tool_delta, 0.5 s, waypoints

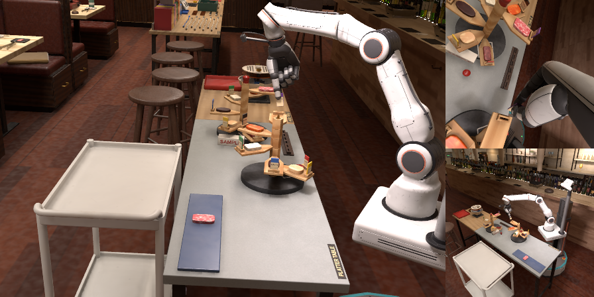R 237 520 1778, 9 91 -41, 37 35 86, 0, tips 21 56 176, 23 75 178, 9 64 90, -14 60 80, -31 59 73. Base. Camera 789, 2 39 92, 100 -5 0

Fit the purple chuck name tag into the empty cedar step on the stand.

R503476508501490485500t502518493i503481492m500500500r500500500l501500501 B500500500
